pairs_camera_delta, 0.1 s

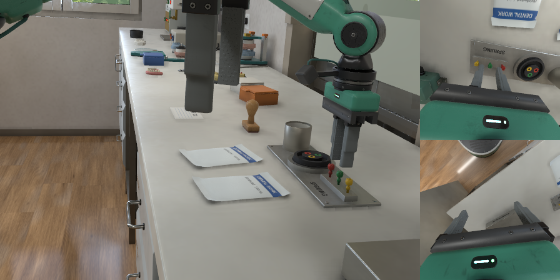R 5 -50 424, -6 95 30, 23 -28 93, 110. L 228 28 830, -6 95 29, -18 -30 94, 28. Camera 1234, 6 -95 -30

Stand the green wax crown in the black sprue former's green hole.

R: position x=+0 y=+0 z=+0 rotation rx=+0.0 ry=+0.0 rz=+0.0 | L: position x=-2 y=+21 z=+7 rotation rx=+0.0 ry=+0.1 rz=-0.1 grip=-2
